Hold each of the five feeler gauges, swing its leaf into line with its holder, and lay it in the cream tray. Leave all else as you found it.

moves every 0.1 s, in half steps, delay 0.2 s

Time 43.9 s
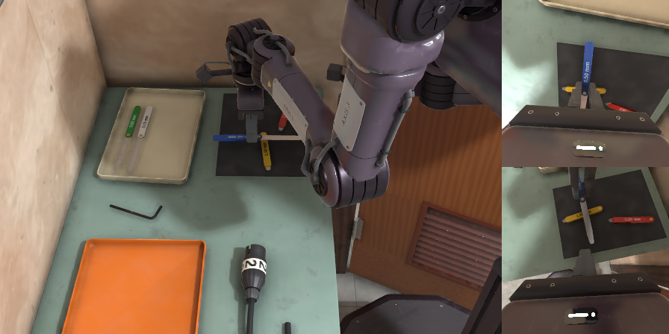C547 R529711462443582510517500599000e644653428 L495712468499599488504512599013e530653391

R500488516500498500500 L407500524500586500500
R491494516 L400498525500592500500
R490496513 L401496523502594501500
R493496508 L403496524502594501500
R496498502 L405496523500592500500
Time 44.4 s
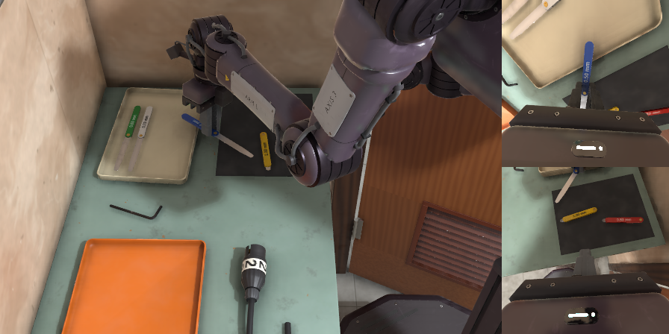C547 R531707465443582510516500599000e647652428 L472712474492599491571512570013e521651399

L414498519500582500500
L430504517502568501500
L451514513502550501500
L467522509502534501500
L484524504502518501500
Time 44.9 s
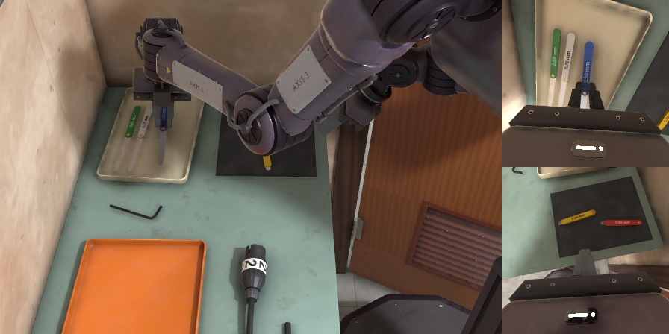C547 R530707466443582510516500599000e645653428 L448713480488599500599512502013e505643408

L495520501500506500500
L501514498500502500500
L501506498500502500510
L504502498500500500506
L503498499
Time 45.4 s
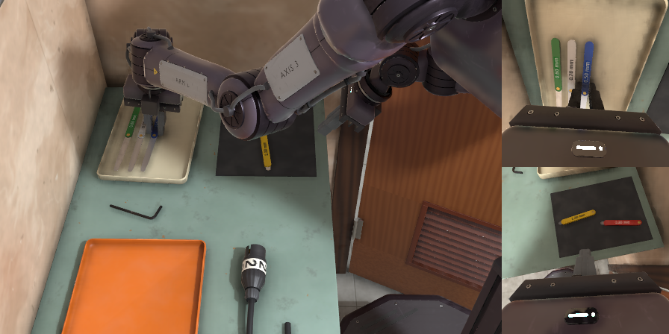C547 R530707466443582510516500599000e646653428 L445719481489599501599511489013e499639411

hold
hold
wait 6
L505498499
hold
hold
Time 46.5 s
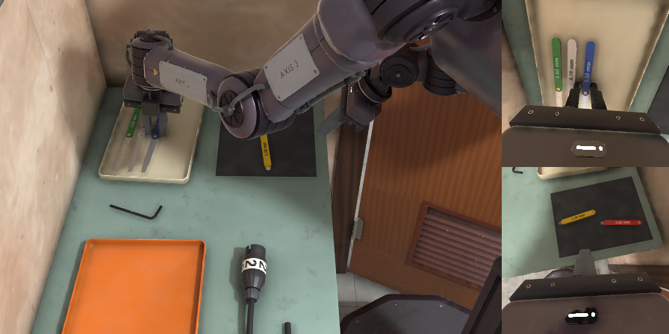C547 R530707466443582510516500599000e645653428 L445720481489599501599511489019e499638411

hold
L503480499
L507464500500500500509
L530462497499498497500
L555472493499494495500
L584482491501492491500
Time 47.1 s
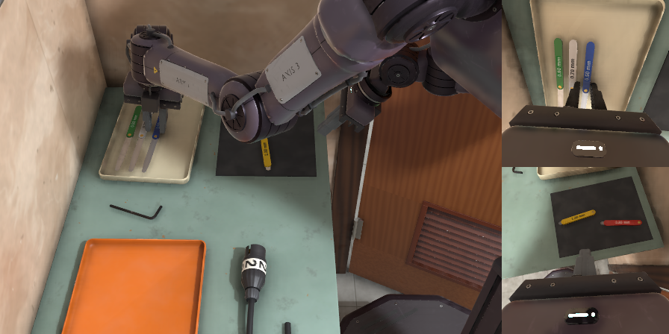C547 R530707466443582510516500599000e645653428 L445716482489599501599511489019e500639410

L605488487500492488500
L613492485498490487500
L614496488499490486500
L614500488499490486500
L611500488499490486500
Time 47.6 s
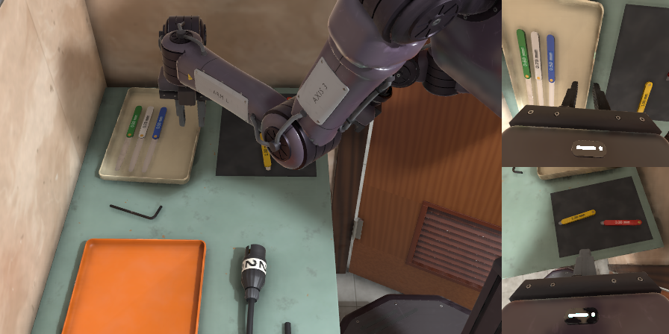C547 R530707466443582510516500599000e645653428 L468711479497600500600503496028e517648405

L601500490500492488500
L587500490499492490500
L567502493500494493500
L547504495501496494500
L528506496500498496500
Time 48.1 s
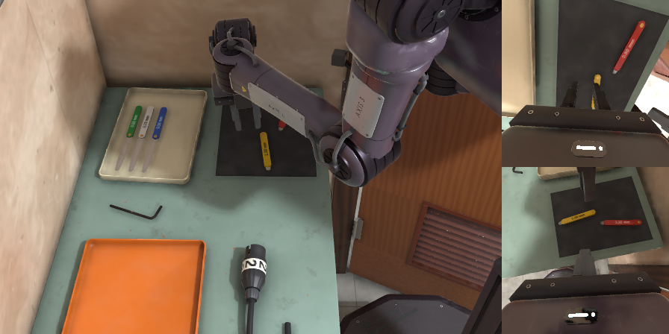C547 R530707466443582510516500599000e645653428 L496711476509600500599491505028e537652401

L513506498
L507504500
hold
hold
hold
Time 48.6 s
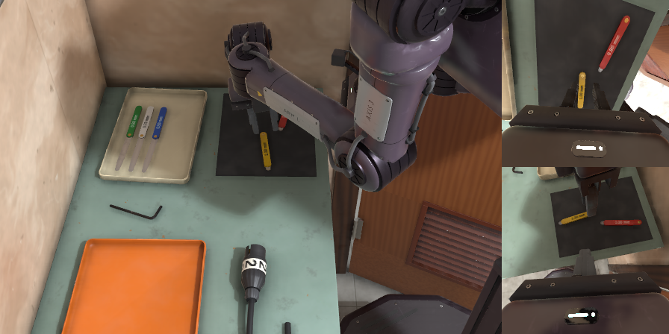C547 R530707466443582510516500599000e645653428 L503713475512599501599488507028e540653399

hold
L501498498
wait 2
L498518499
L498534499
L499534497
L501526498
L501514498
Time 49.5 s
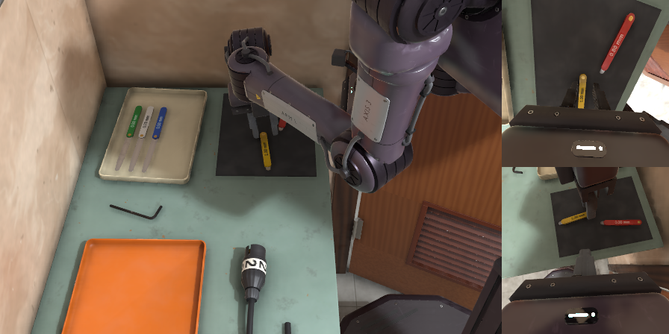C547 R530707466443582510516500599000e645653428 L503717475512599501599488507028e538653398

hold
L503504499500500500496
hold
hold
hold
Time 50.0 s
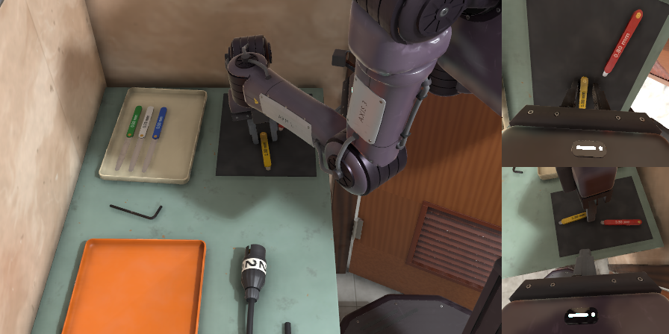C547 R530707466443582510516500599000e645653428 L503720475512599501599488507028e536653398

L503504499501500498496
hold
L503502499499500497496
hold
L505502499500500500496
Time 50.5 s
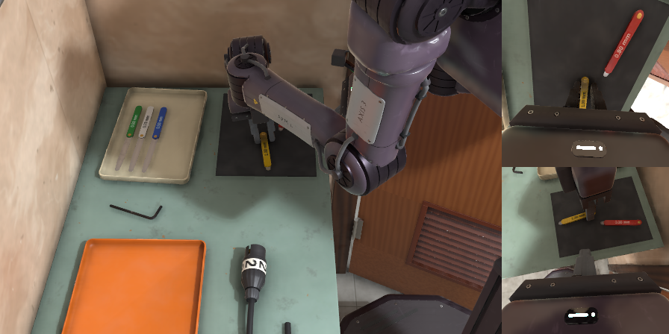C547 R530707466443582510516500599000e645653428 L502720475512599501599488507019e536653398

hold
L505502499501500498496
hold
hold
L505502499500500500500
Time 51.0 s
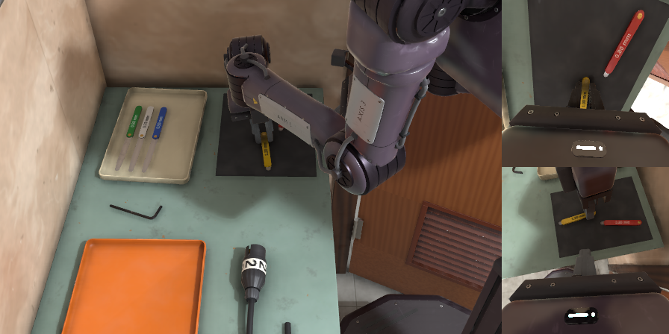C547 R530707466443582510516500599000e645653428 L502720475512599501599488507013e536653398

hold
hold
L505494499
R500500500 L504484500500498500500
R495500501 L500474512500488500500
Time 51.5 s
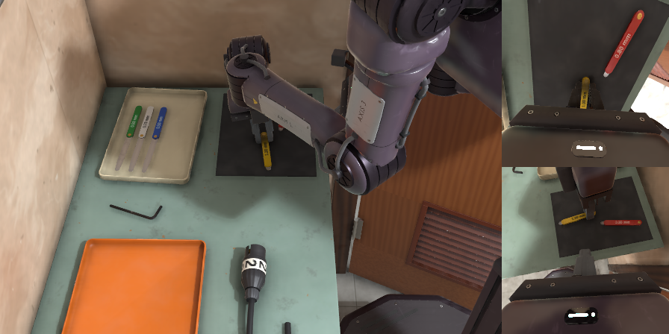C547 R530707466443582510516500599000e645653428 L502720475512599501599488507013e536653398

R487504502 L501468526500472500500
R476508502 L500470544500456500500
R467512504 L499476557499446502500
R460514505 L498484555499444502500
R458514505 L498490547502450501500
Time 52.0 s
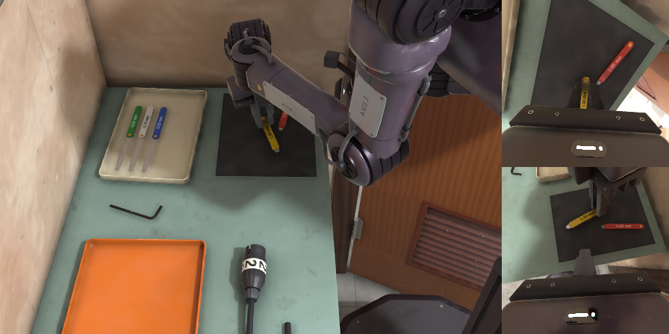C547 R526708467443582510516500599000e642653430 L502713482512599504594488532013e538652401

R465512505 L500494535502464501500
R473508503 L503496523502476501500
R484504500 L502496513502486501500
R493502500 L501498505500494500500
hold
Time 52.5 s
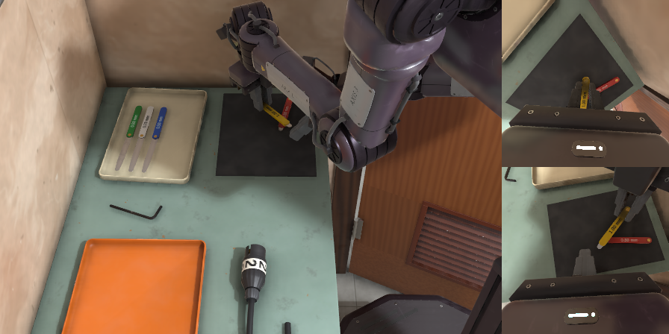C547 R516712469443582510516500599000e632653433 L502712493509599508576488564013e535651407

hold
L503498499
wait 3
R496502511
R491504523
R497502521
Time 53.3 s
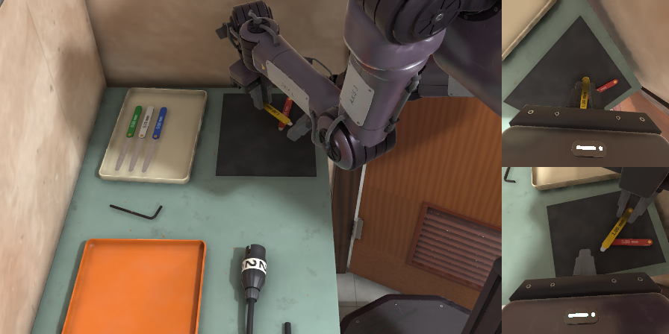C547 R515712469443582510516500599000e631653434 L502712493509599508575488565013e535651407

R508500514
R520500514
R525498517
R526498522 L502498497500510500500
R524500526 L499498497500526500500
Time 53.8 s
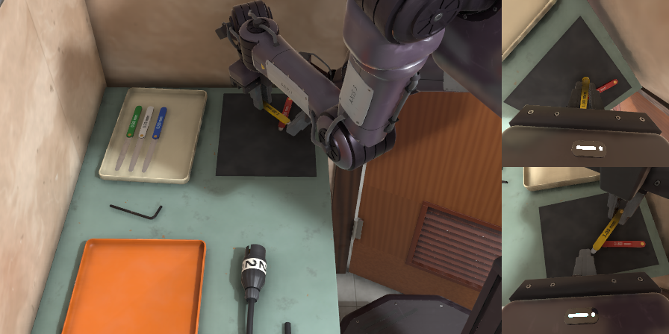C547 R516713474443582510516500599000e630653435 L502712494509599508575488565013e535651407

R515502525 L496498495500554500500
R507502520 L494498494500582500500
R504502521 L490498497500602500500
R506502525 L489498498498612499500e455480541
R510500527 L488498500500616500500e447476543
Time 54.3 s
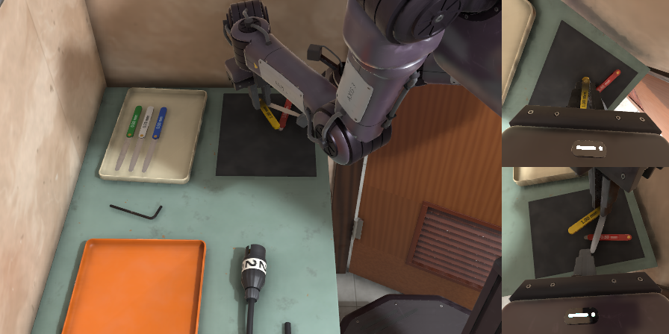C547 R521714480443582510516500599000e632653436 L501712493511599504595488530013e533650410

R511498525 L489498503500616500500
R510498522 L493498505500610500500
R508498521 L494496506500602500500
R507498520 L495496504500592500500
R504498516 L497498505500578500500
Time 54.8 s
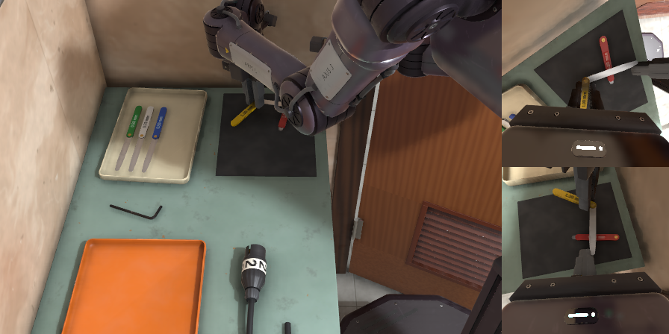C547 R523714487443582510516500599000e631654438 L498712494509599492571488431013e520644420

R505500512 L500498504500560500500
R503500506 L501498503500544500500
R502498504 L502496501500528500500
R502498504 L503496499500518500500
L503498499500510500500
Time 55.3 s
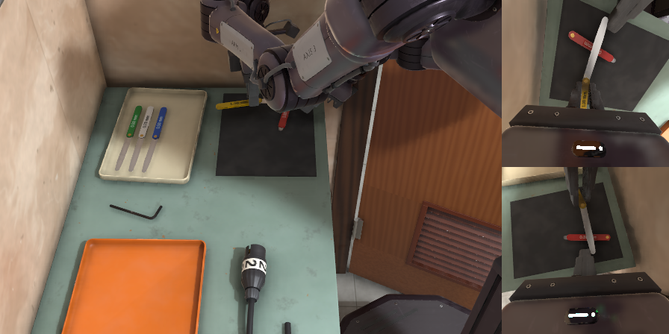C547 R523714491443582510516500599000e630653440 L497712495502599488512488401013e513638425

L501498498500504500500
hold
hold
hold
hold
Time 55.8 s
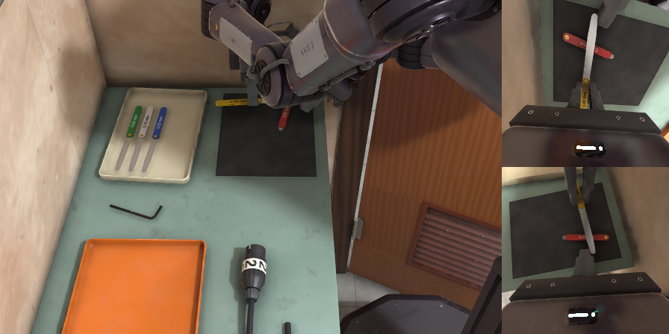C547 R523714492443582510516500599000e630653440 L496712496501599488503488401013e512638426

hold
L504496498
hold
L504498498
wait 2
R524486491 L499496497502498501500
R547474479500498500500 L494496494502494501500
R559472458499496502500e547500451 L477496484500478500500
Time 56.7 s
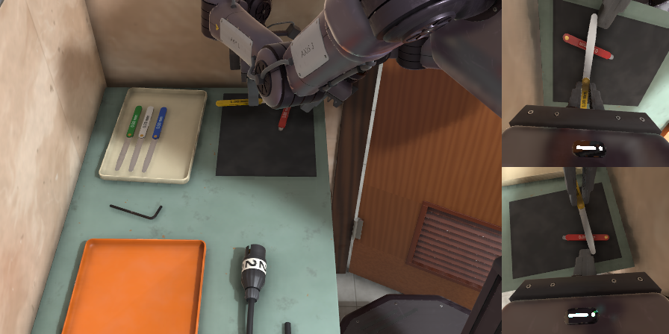C547 R524714492443582510516500599000e630653440 L497712496501599488503488401013e512638425

R560472440500496504500 L458496473500458500500
R550480430501494505500 L436498463500440500500
R537488429501494505500 L420498455500428500500
R524496435500494507500 L413498454500422500500
R516498445 L413500454500420500500
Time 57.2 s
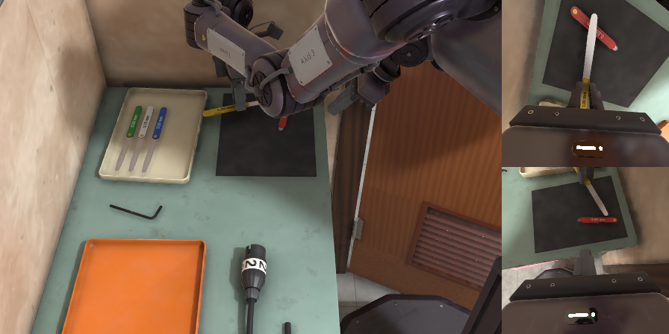C547 R537707480441580508513500599000e645653428 L487712491504599489533488406013e510639422

R512500460500496504500 L414498452499422502500
R509500477 L416496453499422502500
R504500489 L426500459501432503500
R502498497 L440504465502442501500
L455514474500458500500
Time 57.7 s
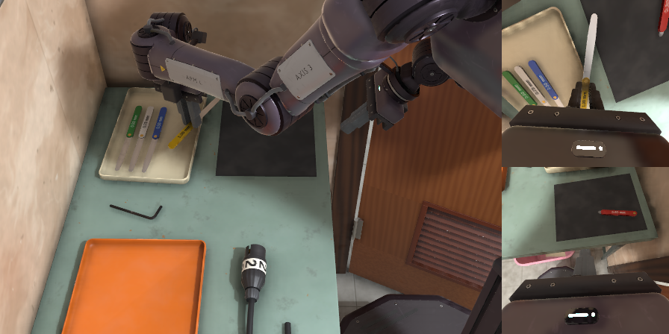C547 R542707467437578506509500600000e654650422 L463712478511599494588488454013e505640415

L471524483499472502500
L486524492499486502500
L498522496502494501500
L501514498
L502508497500500500510
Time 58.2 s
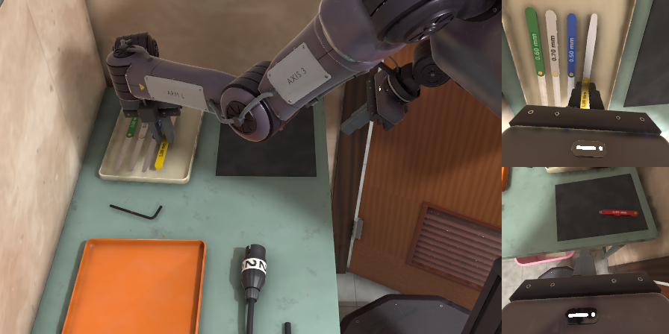C547 R541707467437578506509500600000e654650421 L451717472512599498599488488013e500639412

L503502499500500500506
hold
hold
hold
hold
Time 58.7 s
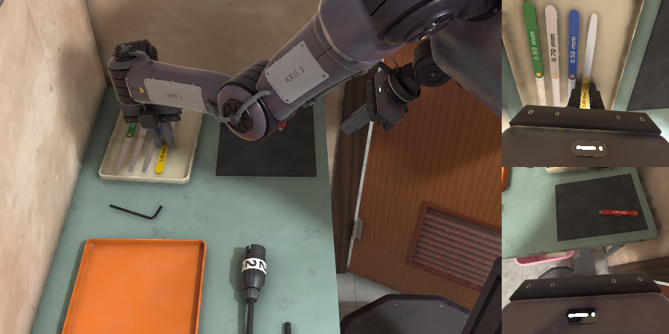C547 R541707467437578506509500600000e654650421 L451720472512599499599488489021e500638412

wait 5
L503496499
hold
hold
hold
L504480500
L508464502500500500509
L527464509500502500500
L552474519500504500500
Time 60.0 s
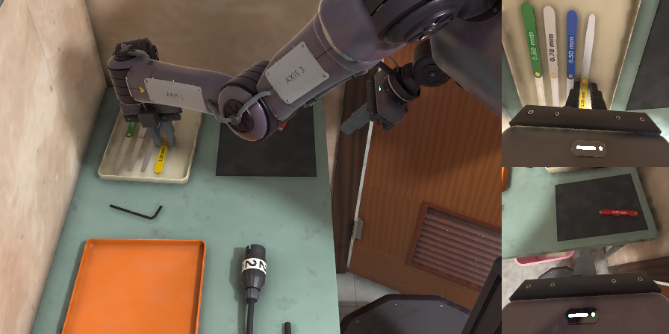C547 R541707467437578506509500600000e654650421 L451718472512599499599488489019e500639412

L579482532500504500500
L597486540498506499500
L605492543498508499500
L606498544500508500500
L605500543500506500500
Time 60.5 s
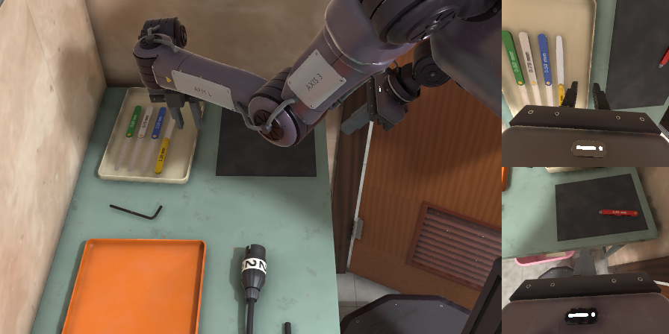C547 R542707467437578506509500600000e654650421 L467712479512599499598488486028e512644414

L605498543500506500500
L604498544500506500500
L602498543500508500500
L592498540501506498500
L580500533501506498500
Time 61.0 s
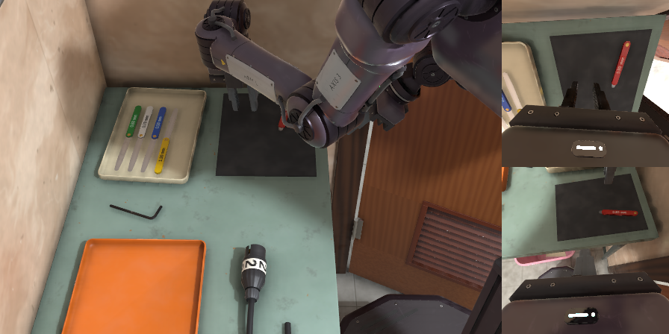C547 R542707467437578506509500600000e654650421 L496711491511599497597488480028e525647416

L562502525
L542502515500502500500
L523504509
L511506504
L504502500
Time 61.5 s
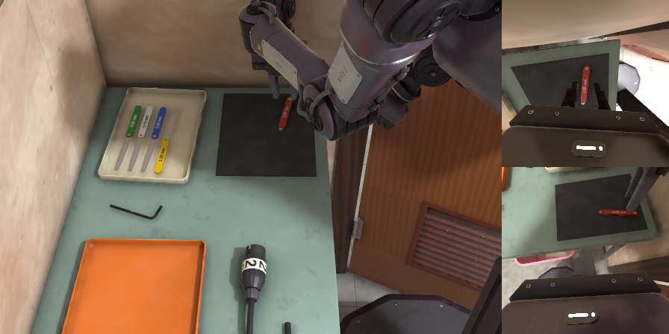C547 R542707467437578506509500600000e654650421 L515712499512599497596488475028e530646418

hold
hold
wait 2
L501500498
L499500497
hold
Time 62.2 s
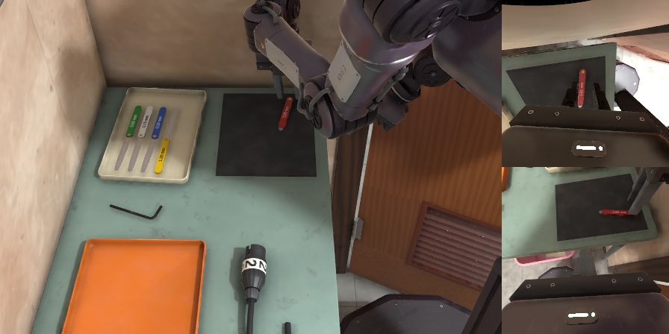C547 R542707467437578506509500600000e654650421 L516713500512599497596488475028e530646419

hold
hold
L501516498
L499534497
L499534497
L499524497
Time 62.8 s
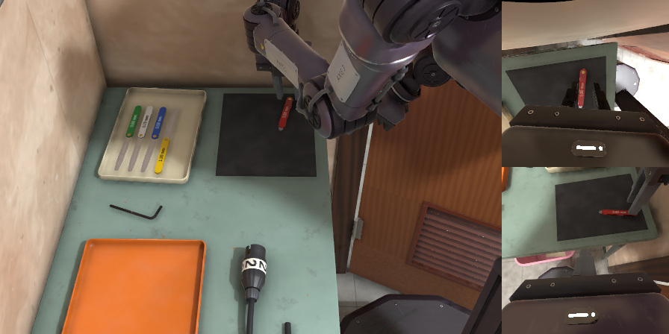C547 R542707467437578506509500600000e654650421 L516714500512599497596488475028e529646419

L501512498
hold
L501504498500502500496
hold
L503504499501500498496
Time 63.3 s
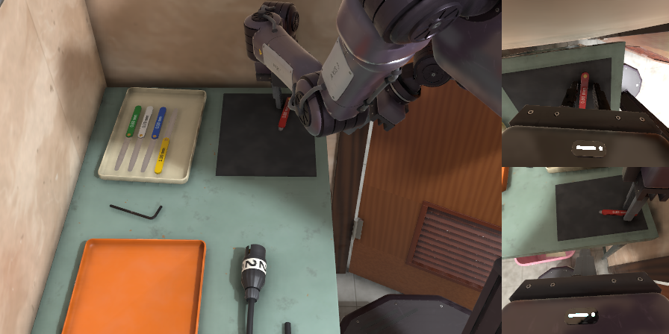C547 R542707467437578506509500600000e654650421 L516720500512599497596488475028e526646419

L504504498501500498496
L504502498500500500496
hold
L504502498499500497496
hold
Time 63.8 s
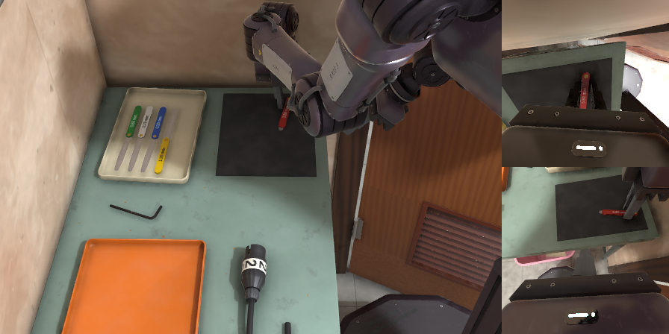C547 R542707467437578506509500600000e654650421 L516720500511599497596489475020e526646419

L504502498500500500496
hold
L504502498501500498496
hold
L504502498500500500496
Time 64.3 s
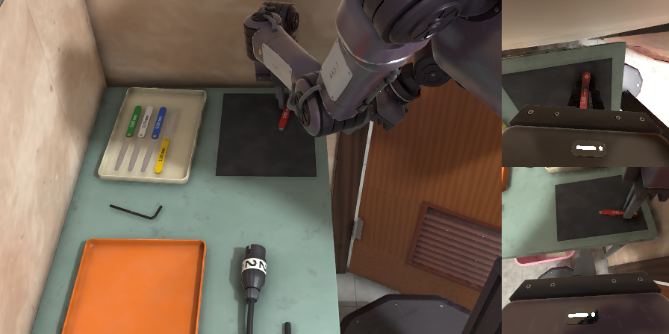C547 R542707467437578506509500600000e654650421 L516720500511599497596488475014e526646419

hold
hold
L504494498
L502484497498498499500
L497472494500486500500
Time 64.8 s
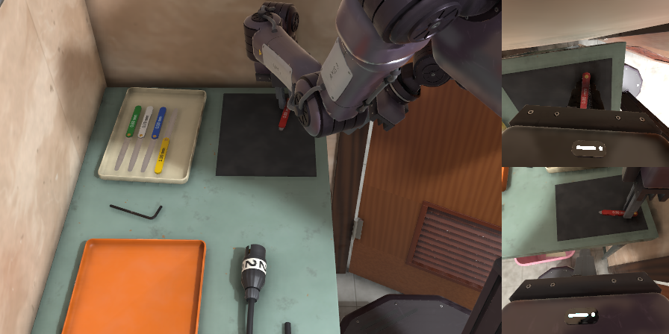C547 R542707467437578506509500600000e654650421 L516720500511599497596488475013e526646419

R499500497 L490468489500470500500
R489502498 L481472482500450500500
R475504499 L474476478500434500500
R460508502 L470484476500426500500
R444512504 L469490477500424500500
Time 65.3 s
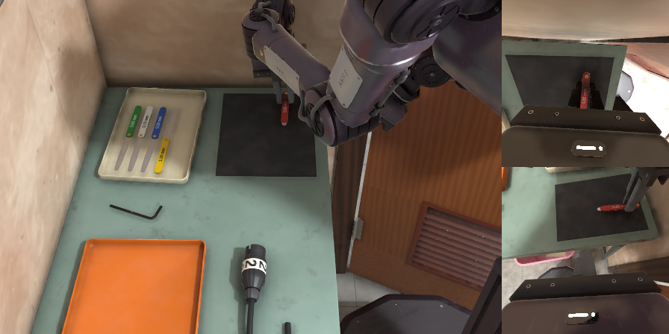C547 R541707467437578506509500600000e653650422 L514714498512599500599488497013e531648415

R432514505 L471496478499432502500
R430514505 L476498481499442502500
R440512504 L483500485500458500500
R454508503 L492500490500472500500
R472504500 L497498494499484502500
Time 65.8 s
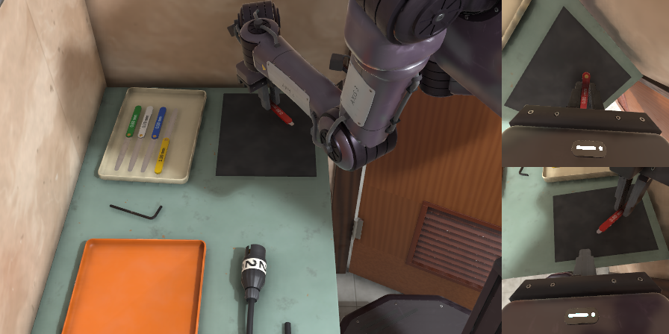C547 R525711468437578506509500600000e640653428 L506712492510599507580488559013e535651407

R487500499 L500498496501492503500
R498500499 L501498498
L503498499500500500500
hold
hold
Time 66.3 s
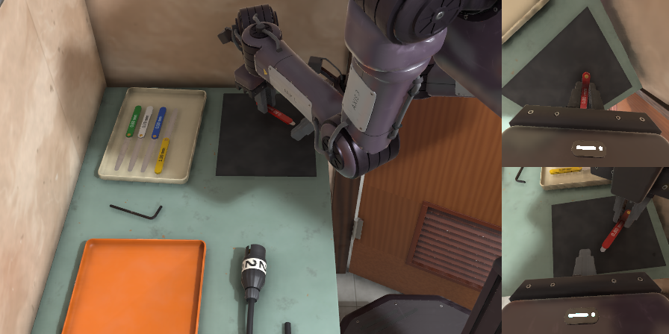C547 R517712469437578506509500600000e633653431 L504712491508599508570489570013e536652404

hold
R494504510
R488506521
R494502522
R507500516
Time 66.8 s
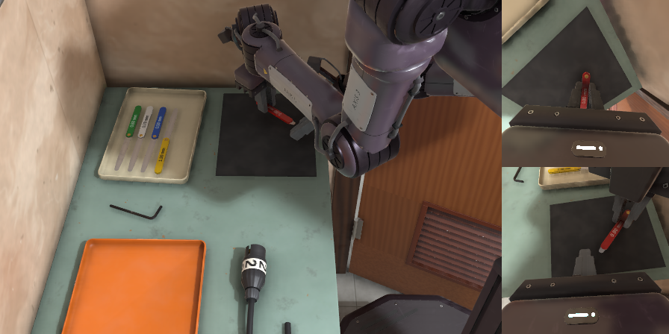C547 R516713471437578506509500600000e633653432 L504712491508599508571489570013e536652405

R519498516
R524498519 L502498497500502500500
R525498524 L500498496500512500500
R523500525e502500501 L498498496500526500500
R514502524 L492498493500554500500
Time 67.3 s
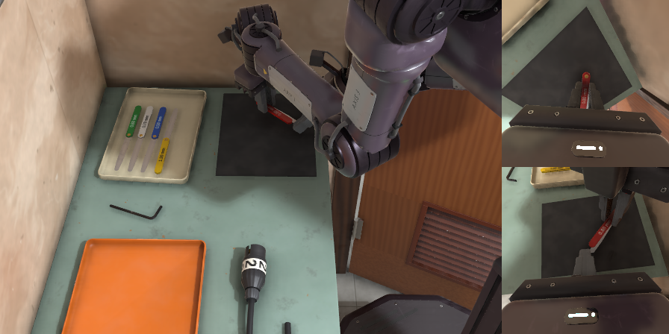C547 R519713476437578506509500600000e632653433 L504712491508599508572488569013e536652405

R504504521 L489498491500582500500
R503502523 L483498493498600499500
R505502524 L480498495498612499500
R508500526 L478498501500616500500
R508498526 L481498505500616500500
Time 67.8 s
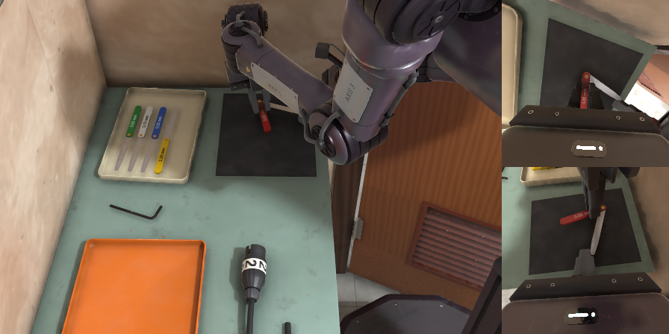C547 R522714483437578506509500600000e632653435 L500712490512599500599488506013e532650410

R509498524 L486496508500610500500
R507500523 L487496511500604500500
R507500520 L489496510500592500500
R504498516 L494498510500576500500
R503498511 L498498508501560498500
